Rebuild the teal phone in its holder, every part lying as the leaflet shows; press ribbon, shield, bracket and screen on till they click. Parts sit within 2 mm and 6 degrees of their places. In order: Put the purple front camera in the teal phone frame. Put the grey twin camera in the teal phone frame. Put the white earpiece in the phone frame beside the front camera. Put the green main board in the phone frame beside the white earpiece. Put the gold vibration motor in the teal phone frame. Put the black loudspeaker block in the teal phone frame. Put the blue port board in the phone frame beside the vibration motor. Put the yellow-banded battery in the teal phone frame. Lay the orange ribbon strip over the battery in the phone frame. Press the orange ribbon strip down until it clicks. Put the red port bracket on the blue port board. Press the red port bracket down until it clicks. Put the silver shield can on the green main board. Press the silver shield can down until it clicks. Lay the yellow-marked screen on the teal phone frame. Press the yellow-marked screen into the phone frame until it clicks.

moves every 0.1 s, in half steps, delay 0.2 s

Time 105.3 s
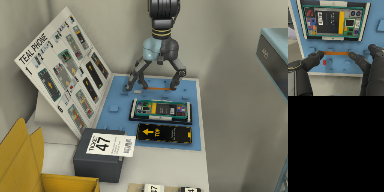C534 R519641476501600501401501510074t500452673i530600673m500549678r470600674e527460451

R507508438
R505512462
R502516484
hold
R500504500
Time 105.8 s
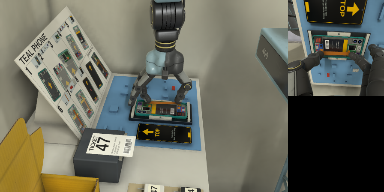C534 R521643460502600500400502510074t500452673i530600673m500549678r470600674e527458449

hold
hold
hold
R501504502
R503506505499502502500
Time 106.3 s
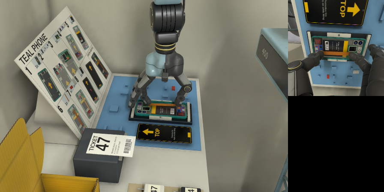C534 R521644460502600500400502510074t500452673i530600673m500549678r470600674e527460451

R502506507
R503506505
hold
hold
hold
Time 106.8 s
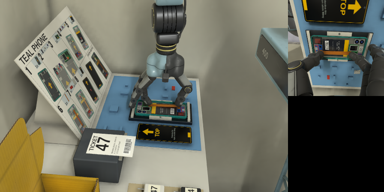C534 R521645460501600500401501510074t500452673i530600673m500549678r470600674e528461455

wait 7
R501500498
R499500498
hold
hold
hold
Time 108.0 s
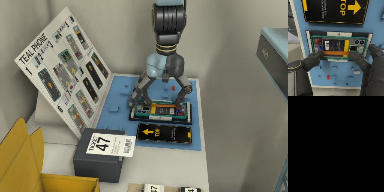C534 R521645460501600500401501510074t500452673i530600673m500549678r470600674e528461455

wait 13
R500496500t500503500m500495500
R500490500t500499500m500499500
Rt500499501m500501500
Rt500499502
Rt500498503i500503498m500502500r500503498
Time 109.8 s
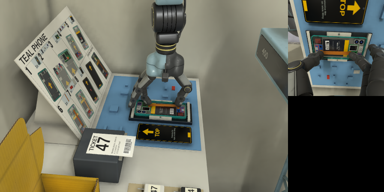C534 R521644460501600500401501510074t500452673i530600673m500549678r470600674e528460454

Rt500495502i500513493m500504500r500513492
Ri500518489m500503500r500519488
Ri500518488m500501500r500518488
Ri500512491r500512491
Ri500508494r500507494
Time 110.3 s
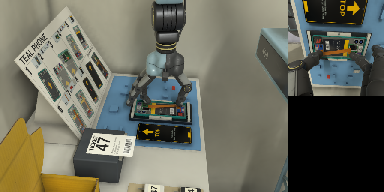C534 R521644460501600500401501510081t500448676i530611668m500552678r470611667e528460453

hold
R500500500500490500500i500502498r500503498
R498500499499476502500
R498500499499470502500i500502498
R498500499501468502500i500504497
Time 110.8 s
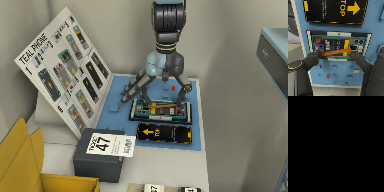C534 R521644460501600500400501508082t500446676i530623659m500552678r470624657e528460453

R496504499501474502500
R498506499499486502500i500502498
R500508500500494500500
R500508500500498500500
hold
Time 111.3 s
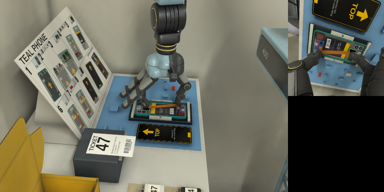C534 R520645460499600500401499484082t500446676i530625657m500552678r470625657e530460457

hold
hold
R501504498498504501500t500500501
R501502498498506501500
R501504498498506501500
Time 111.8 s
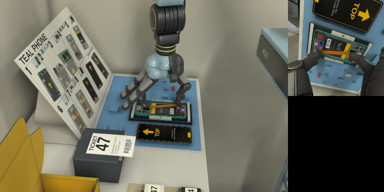C534 R521645460500600500401500483082t500446675i530625657m500552678r470625657e529461456

R500502500499504502500
R500502500
Rt500501500m500499500
hold
hold
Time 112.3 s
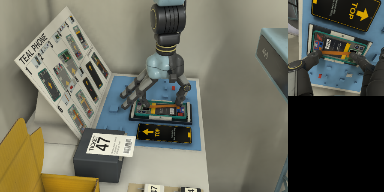C534 R521645460499600500401499487083t500446676i530625657m500552678r470625657e530461457

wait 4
R500502500500504500500
R500502500500510500500
R500502500500516500500m500498500
R500502500500520500500
R500502500500522500500
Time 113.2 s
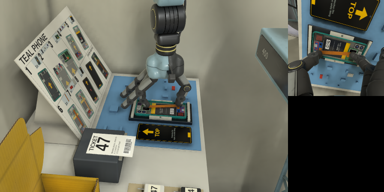C534 R521645460500600500400500491082t500446676i530625657m500552678r470625657e530461457

R500502500500520500500
R499502502500514500500
R500502500499508502500
hold
R500502500
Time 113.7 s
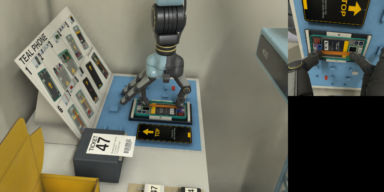C534 R521645460499600500400500507082t500446676i530625657m500551678r470625657e530461457

hold
Rt500501499
hold
hold
R500494500t500501500
R500488500
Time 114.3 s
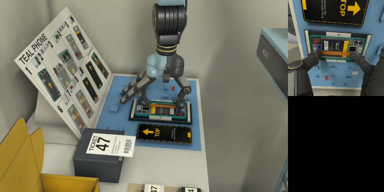C534 R521645460499600499400499508082t500446675i530625657m500551678r470625657e531461459

R498490499
Rm500501500
R500500500
Rt500499500
hold
